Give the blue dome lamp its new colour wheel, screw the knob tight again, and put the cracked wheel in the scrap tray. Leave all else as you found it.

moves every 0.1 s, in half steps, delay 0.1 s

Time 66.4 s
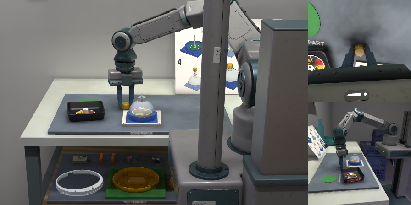C520 R479646663500600500596500529027e555559628

R504434494500466500500
R507424489500464500500
R512420479500464500500
R519424467500464500500e535458487
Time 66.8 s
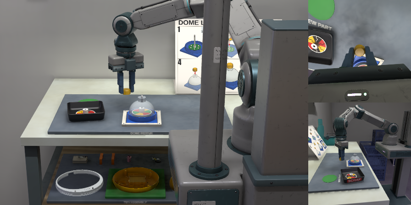C520 R481631660500600501586500551027e559550625

R528434456498464500500
R535452445498462500500
R537468435498462500500
R540484431500464498500
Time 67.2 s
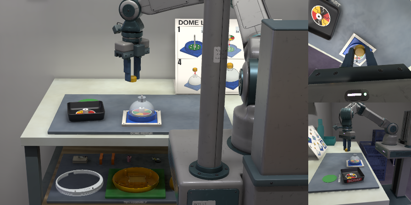C520 R489619646500600501566500575027e570541621

R537500437500464498500
R528520452498464500500e534504501
R516534471498464500500
R509536487498470500500
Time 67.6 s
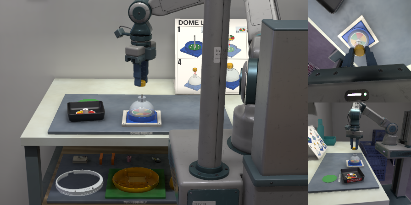C520 R494624638500600500543500590027e577540621

R502526494500476500500
R500514500500486500500
hold
hold
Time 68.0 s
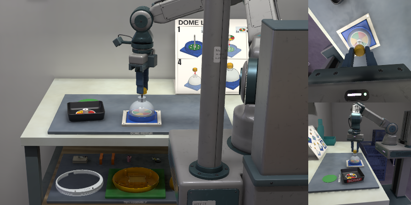C520 R494627637500600500535500594027e577543622

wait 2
R500502500
R500504500
R500506500
R500510500
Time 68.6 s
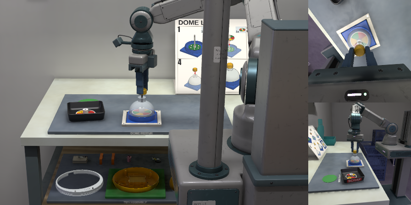C520 R494627637500600500536500593027e577543622

R500512498
R500510500
R500506500
hold
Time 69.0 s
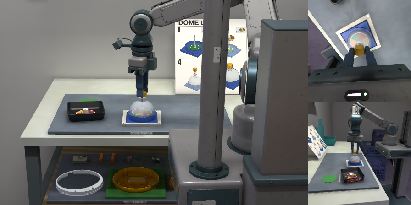C520 R494629637500600500536500593027e577544623

R500500500
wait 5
R500500500500502500500
R500500500500516500500
R500500500500536500500
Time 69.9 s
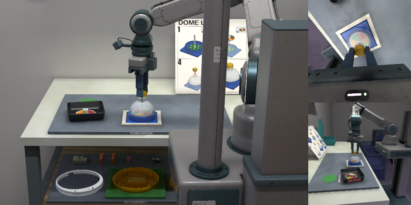C520 R494629637500600500540500592027e576543622

R500500500500568500500
R500500500500596500500
R500500500500608500500e483468483
R500500500500610500500
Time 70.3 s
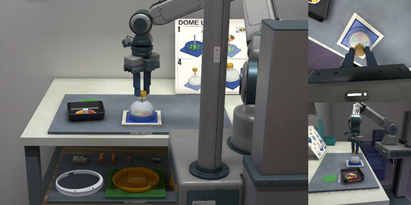C520 R494629637500600500592500539027e573537619

R500500500500610500500
R500500500500610500500e478470478
R500500500500610500500
R500500500500610500500
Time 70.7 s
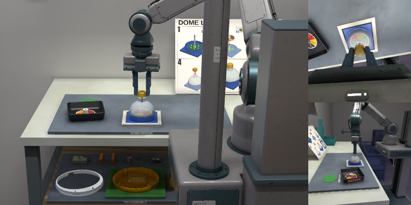C520 R494629637500600500595500468027e569530614

R500500500500610500500
R500500500500610498500e472474478
R500500500500610498500
R500500502500610500500
